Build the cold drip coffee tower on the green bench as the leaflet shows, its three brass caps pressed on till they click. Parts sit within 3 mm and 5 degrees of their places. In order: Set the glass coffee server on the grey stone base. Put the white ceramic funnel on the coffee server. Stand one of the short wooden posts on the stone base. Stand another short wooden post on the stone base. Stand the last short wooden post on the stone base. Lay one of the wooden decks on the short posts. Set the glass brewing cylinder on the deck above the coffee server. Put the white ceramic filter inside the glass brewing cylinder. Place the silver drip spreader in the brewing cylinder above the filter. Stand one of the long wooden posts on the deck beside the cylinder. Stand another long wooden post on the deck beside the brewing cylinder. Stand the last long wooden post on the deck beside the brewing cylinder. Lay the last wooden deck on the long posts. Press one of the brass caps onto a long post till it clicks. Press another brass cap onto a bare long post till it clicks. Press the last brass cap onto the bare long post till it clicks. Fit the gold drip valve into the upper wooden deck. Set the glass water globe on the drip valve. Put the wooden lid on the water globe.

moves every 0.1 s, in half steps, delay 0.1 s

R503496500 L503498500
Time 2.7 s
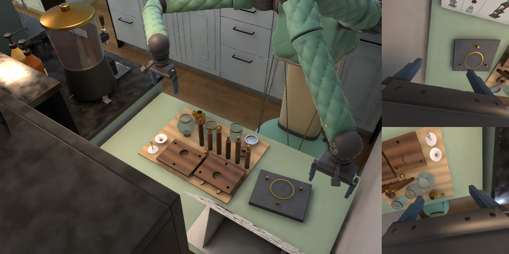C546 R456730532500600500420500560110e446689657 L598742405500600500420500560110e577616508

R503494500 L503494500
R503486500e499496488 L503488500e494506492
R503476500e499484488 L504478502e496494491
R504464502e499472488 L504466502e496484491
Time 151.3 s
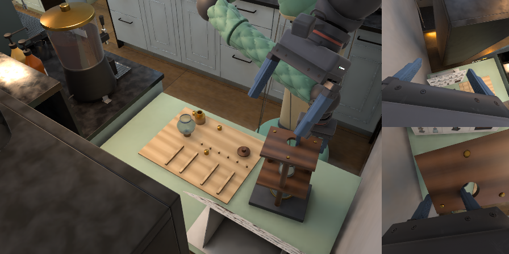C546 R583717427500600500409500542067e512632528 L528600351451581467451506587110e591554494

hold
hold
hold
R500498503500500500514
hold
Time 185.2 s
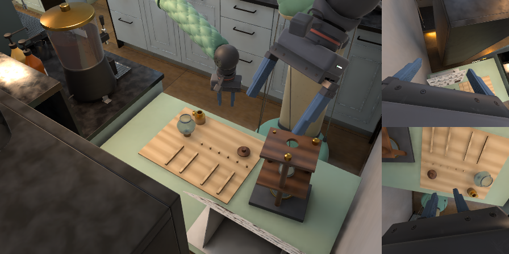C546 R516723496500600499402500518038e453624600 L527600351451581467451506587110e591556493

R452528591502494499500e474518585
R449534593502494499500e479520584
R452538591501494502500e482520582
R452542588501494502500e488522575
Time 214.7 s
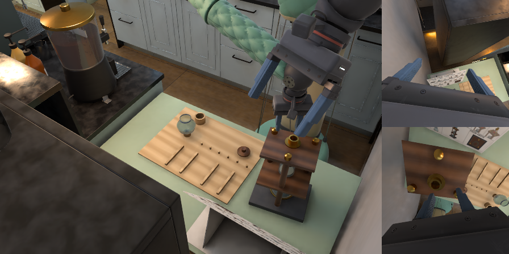C546 R561702441500600500400500505051e489616545 L528600351451581467451506587110e591555494

R419512575
R419516575502502499503
R419518575
R419518575500502500500e442514574
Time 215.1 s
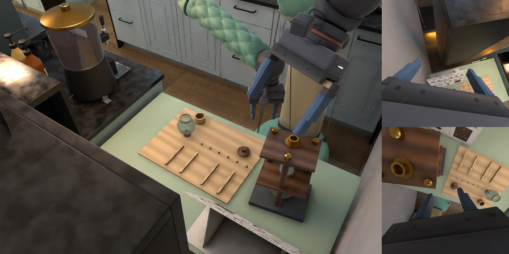C546 R546704454500600500400500506057e478617557 L527600351451581467451506587110e591555494

R421516576e448510572
R420516577500502500505e450510575
R420518577
R420516574501502502503
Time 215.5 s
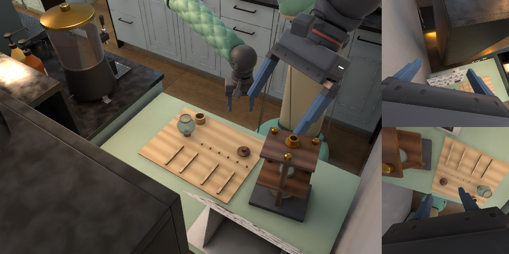C546 R526709472500600499400500507062e462617579 L527600351451581467451506587110e591555494

R419518575
R422522573502502499503
R422524573e469516577
R424528572500502500500e472516571 Le506536464
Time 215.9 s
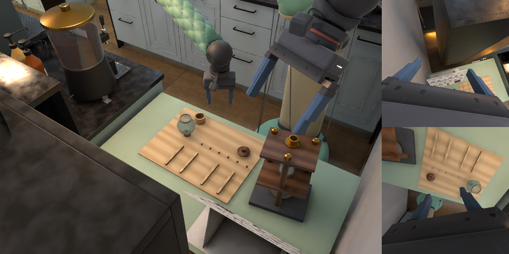C546 R508714488501600500400501508068e453619599 L527600351451581467451506587110e591556493

R426530568e477520568
R427538567501502502504e481524563
R438544561e486528552
R441548555501502502500e490528544
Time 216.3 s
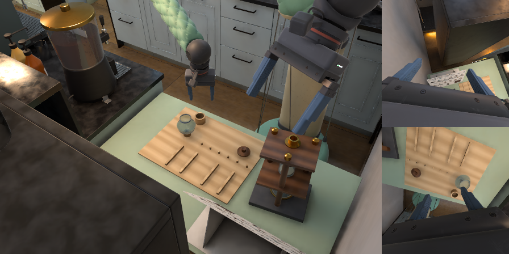C546 R492722502500600500400500510072e448622615 L527600351451581467451506587110e591555493

R449552549
R454558543500502500500
R461564538
R469572532500502500500
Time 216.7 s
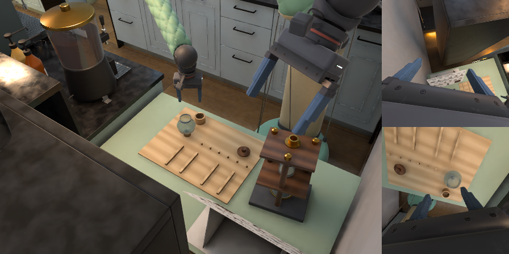C546 R480734512500600500401500511072e447628624 L527600351451581467451506587110e591555493

R477578526
R487576517e506542481
R496562508500502503500e507536473
R500542503e507530475
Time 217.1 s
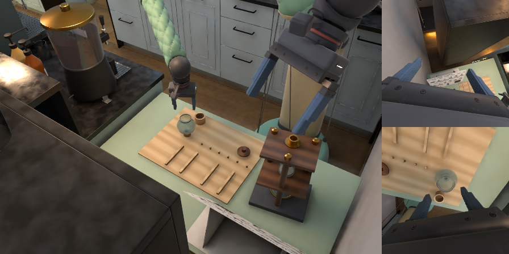C546 R476751516501600500401501512072e447635624 L527600351451581467451506587110e591555493

R501518502e504518482
hold
hold
hold
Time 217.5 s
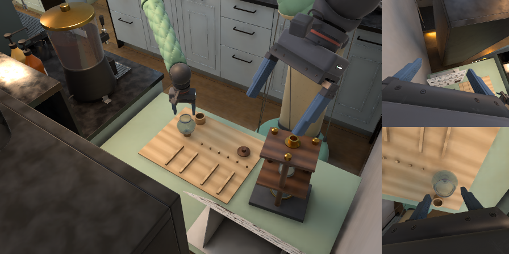C546 R475755517500600500401500512072e447636624 L527600351451581467451506587110e591555493

hold
hold
R506496498
hold
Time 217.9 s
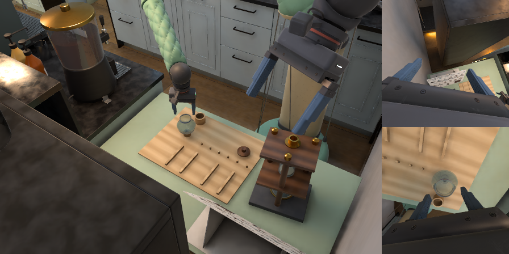C546 R475755517500600500401500512072e447636624 L527600351451581467451506587110e591555493

R504496499
hold
hold
R501518502
R501540502
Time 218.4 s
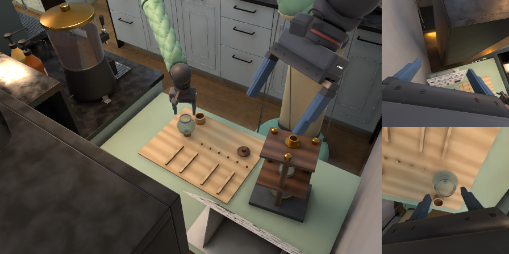C546 R476755516500600500401500512072e448637623 L527600351451581467451506587110e591555493

R503546500
R503534498
R503518500
hold
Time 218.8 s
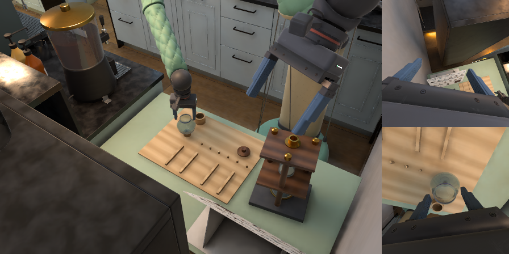C546 R475764516500600500401500512072e449642621 L527600351451581467451506587110e591555493

R504494502500500500500
R504496502500500500492
hold
hold
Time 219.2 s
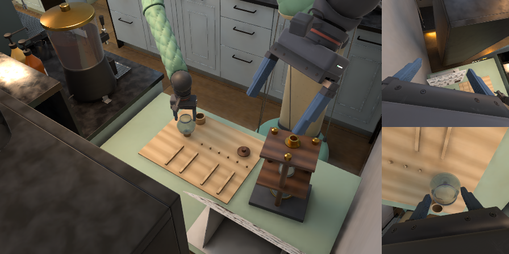C546 R476764516500600500401500512072e448642621 L527600351451581467451506587110e591555493

R503496500500500500492
R503496500500500500492
R503496500500500500492
R503496500500500500492
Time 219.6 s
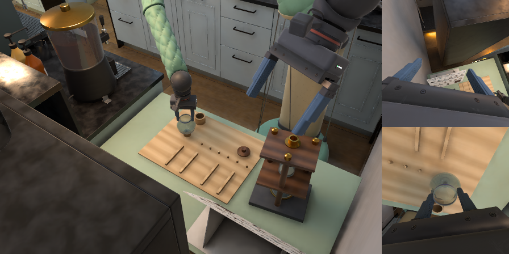C546 R475764516500600500401500512053e448642621 L527600351451581467451506587110e591555493

hold
hold
R504496502500500500492
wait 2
R503496500
R503492500
R503472500
